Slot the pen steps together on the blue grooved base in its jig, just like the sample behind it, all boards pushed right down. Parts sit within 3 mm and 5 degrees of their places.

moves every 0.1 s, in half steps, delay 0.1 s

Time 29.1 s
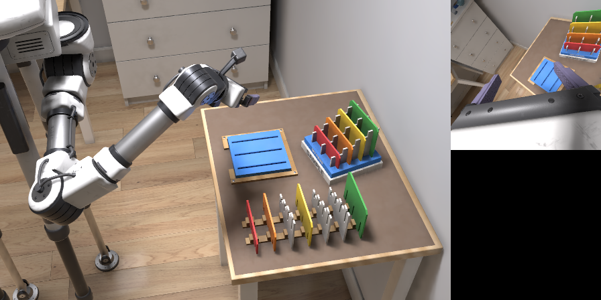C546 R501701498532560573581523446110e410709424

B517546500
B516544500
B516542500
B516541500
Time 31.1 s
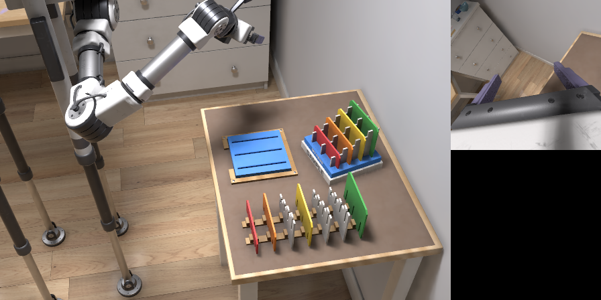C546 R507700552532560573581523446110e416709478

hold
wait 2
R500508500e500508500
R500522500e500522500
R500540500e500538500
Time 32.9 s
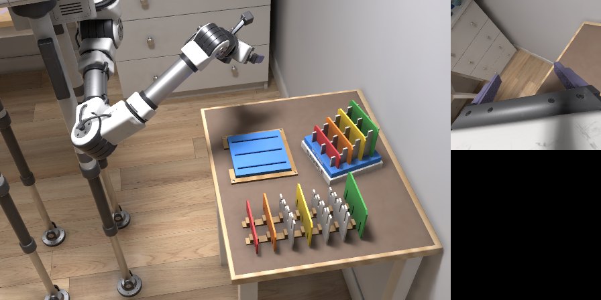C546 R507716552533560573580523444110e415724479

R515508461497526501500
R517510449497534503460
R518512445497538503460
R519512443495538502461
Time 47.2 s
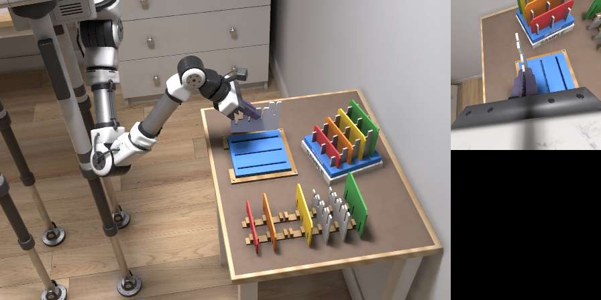C546 R515745515569572510513501401003e414768501

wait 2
R501500503 B500501498
R504500508500498500500 B500502496
R505500510 B500503494
R506500513500496500500 B500504492
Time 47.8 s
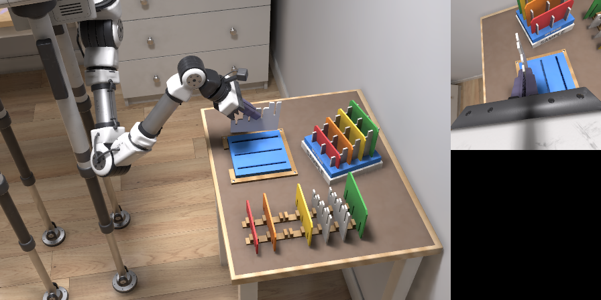C546 R515745515569572510513501401003e414768501

R509500516500494500500 B500505489
R510500519500494500500 B499506487
R512500519500494500500 B499507485
R513500522500494500500 B500508484
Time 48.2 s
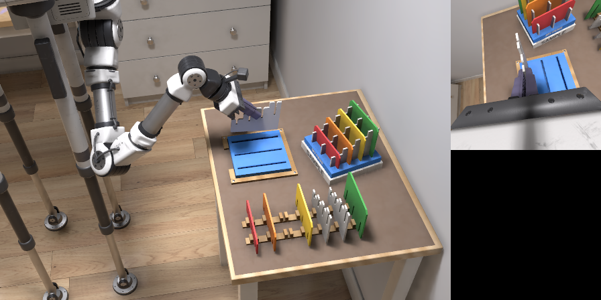C546 R515745515569572510514501401003e413768501

R514500526500492500500 B500508482
R515500529500492500500 B500509481
R515500529501492498500 B500510479
R516500532501492498500 B500511478
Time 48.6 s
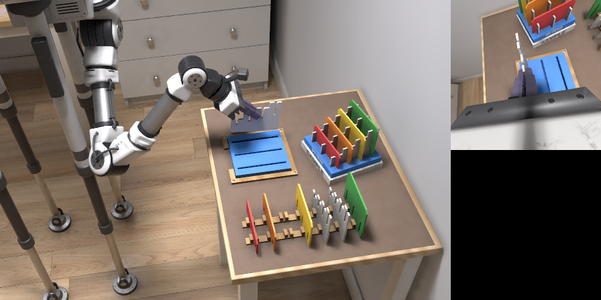C546 R515745515569572510514501401003e412767501

R517500534500490500500 B499511477
R519500535500490500500 B499511477
R519500535500490500500 B500511476
R518500537500490500500 B500512475
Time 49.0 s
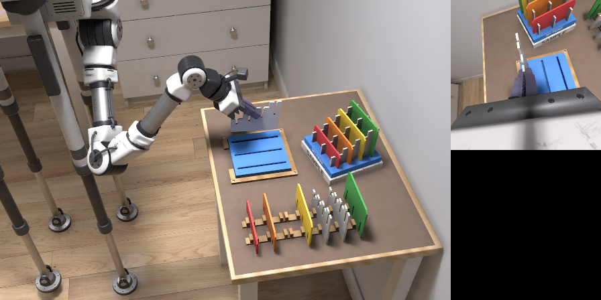C546 R515745516569572510514501401003e412766500

R518500537500490500500 B500512474
R518500537500490500500 B499512475
R519500535500490500500 B499512475
R521500536500490500500 B500512475
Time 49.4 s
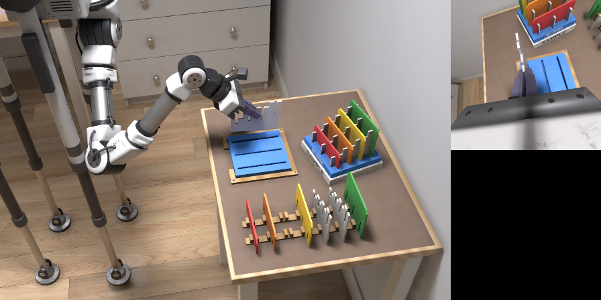C546 R515745516569572510514501401003e411765500

R519500535501490498500 B500512475
R517500534500490500500 B500511476
R515500533500490500500 B499511477
R516498532500492500500 B500510479
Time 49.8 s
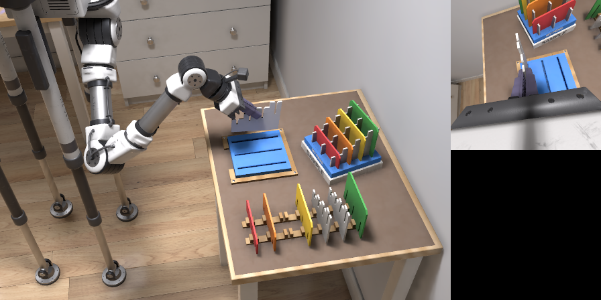C546 R515745516569572510514500401003e410764499

R517500530500492500500 B500510480
R515500529500492500500 B500509481
R514500526500492500500 B499508482
R511500523501494498500 B499507484
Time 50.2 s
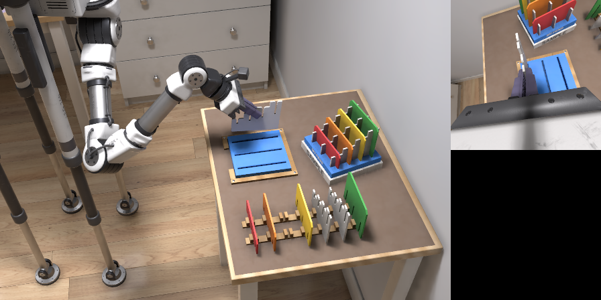C546 R516745516569572510514501401003e409763499

R510500519500494500500 B500507486
R509500516500494500500 B500506487
R508500514 B500505489
R506500513500498500500 B500504492
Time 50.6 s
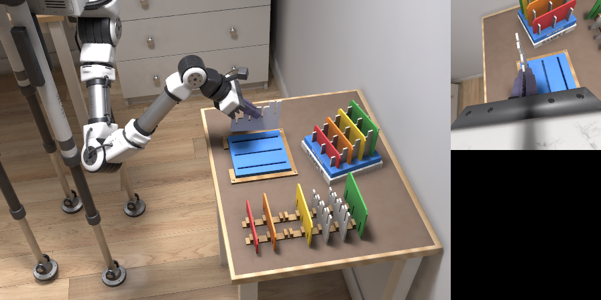C546 R515745516569572510514500401003e408763499

R505500510500498500500 B500503494
hold
R502500501 B500501498
hold
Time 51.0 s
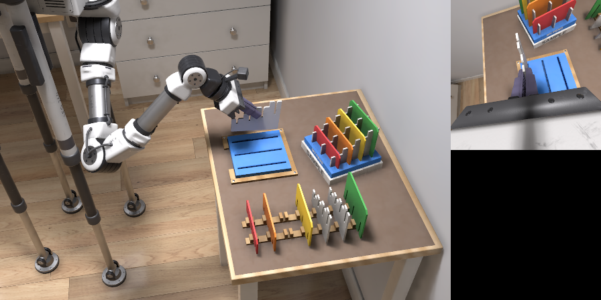C546 R516745516569572510514501401003e409763499

hold
hold
hold
Re493490491
Re477466475
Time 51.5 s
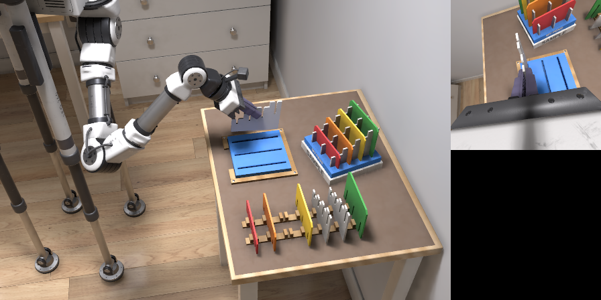C546 R516745516569572510513501401003e408762499

R501498503e463444461
Re460430458
R499500502500498500500e460428459
R499502502e463422463
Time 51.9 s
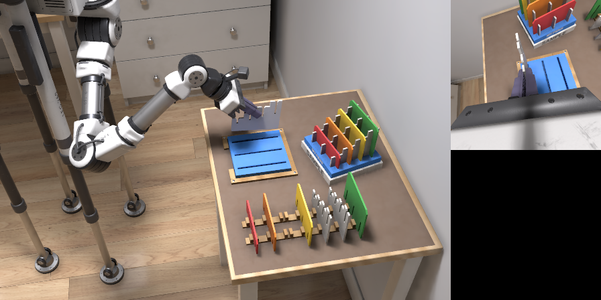C546 R516745516569572509513500401003e401749490

Re465420468
Re468416471
R499500502e471414474
Re474410478
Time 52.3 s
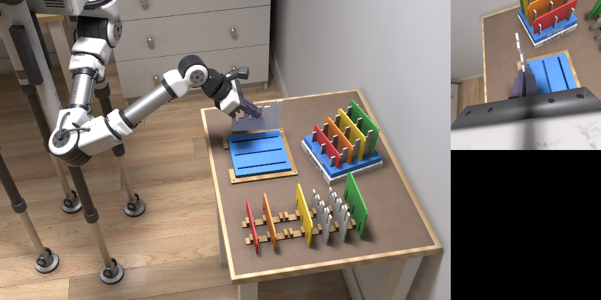C546 R516745516569572509513500401003e394732484

R499500502502498501500e477408483
Re483404487
R499502502e488404491
Re491404497
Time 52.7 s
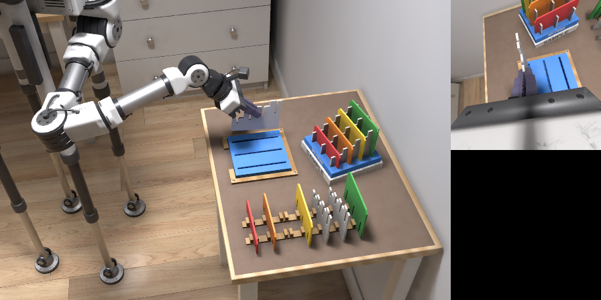C546 R516745516569572510513501401003e391712481

Re491418501
hold
hold
hold
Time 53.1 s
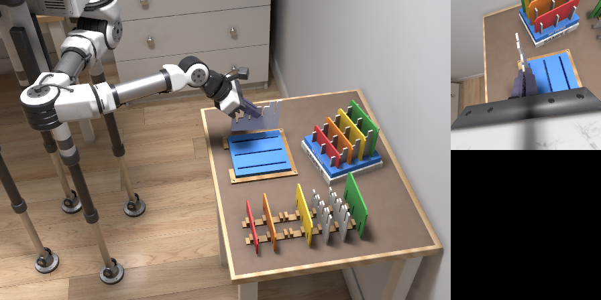C546 R516745516569572510513501401003e390702482

hold
R498514495499498497500
R496528492
R496534492
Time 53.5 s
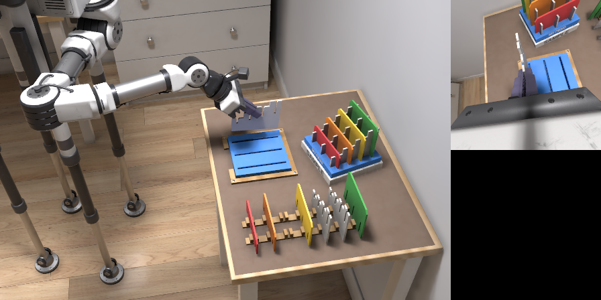C546 R515747515570571510514500401003e389704482

R498528495501500498500
R499522497
R500516500
R500510500
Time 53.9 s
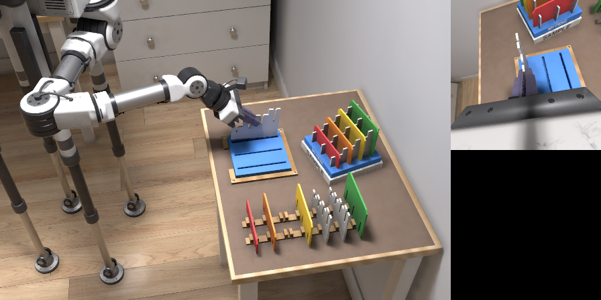C546 R515752514570570510514500401003e388708482

R502508501
hold
R504504501501500498500
R502506501500500496500
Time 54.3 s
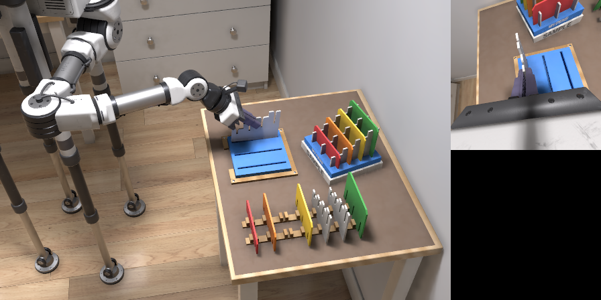C546 R515754514570570510514500401003e388709482

R500508500500500494500
R496510499500500494500
R496510500502500494500
R497510501
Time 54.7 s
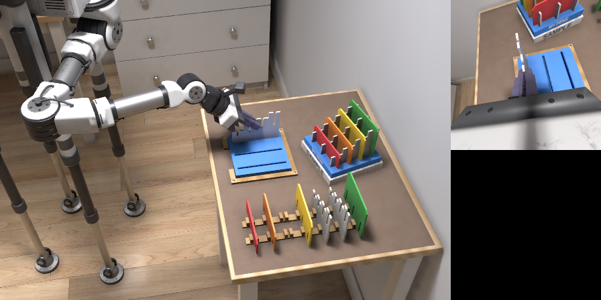C546 R515756514573568510514500401003e386713482

R498506499501500498500
hold
hold
hold
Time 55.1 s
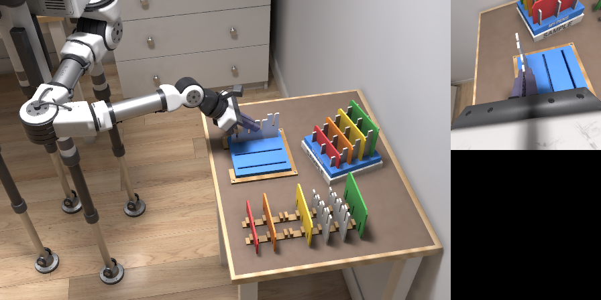C546 R515757514574566511514500401003e385714483

R500500500500500500525
hold
hold
hold
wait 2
